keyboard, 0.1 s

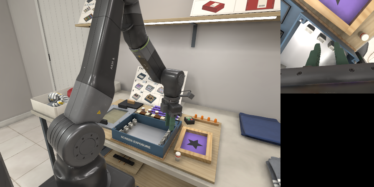R 137 376 599, 0 100 1, 26 1 -96, 29. Base. Camera 1286, 0 34 94, 100 0 0

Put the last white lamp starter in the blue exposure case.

> d4 f5 s23
